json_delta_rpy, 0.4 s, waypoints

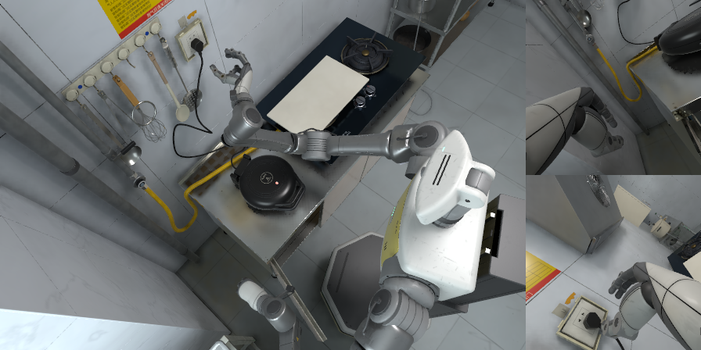R 755 -284 1133, 93 -36 6, -35 -93 -3, 50, tips 13 17 134, 26 84 135, 7 84 135, -11 43 71. L 511 278 623, 24 -6 -97, -94 22 -24, 8, tips 16 -33 134, 17 -68 135, 7 -47 81, -11 -44 72. Base. Camera 268 370 1953, 24 -36 -90, -93 -36 -11

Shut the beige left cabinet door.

{"right": {"position": {"x": -11.8, "y": 3.8, "z": -1.3}, "rotation": {"roll": -0.1, "pitch": -0.1, "yaw": -0.4}, "thumb": {"thumb_x": -0.1, "thumb_y": 0.0, "thumb_z": -0.1}, "index": {"index_x": 0.0, "index_y": -0.2, "index_z": 0.0}, "middle": {"middle_x": -0.3, "middle_y": 0.8, "middle_z": 0.0}, "ring": {"ring_x": 0.0, "ring_y": 0.0, "ring_z": 0.2}}, "left": {"position": {"x": 0.1, "y": -0.1, "z": -0.1}, "thumb": {"thumb_x": -0.4, "thumb_y": 0.0, "thumb_z": 0.1}, "index": {"index_x": -0.6, "index_y": -0.9, "index_z": 0.2}, "middle": {"middle_x": -0.1, "middle_y": 0.2, "middle_z": -0.1}, "ring": {"ring_x": 0.0, "ring_y": -0.6, "ring_z": -0.4}}, "base": {"forward": -0.1, "left": 0.0, "turn_left": 0.0}}
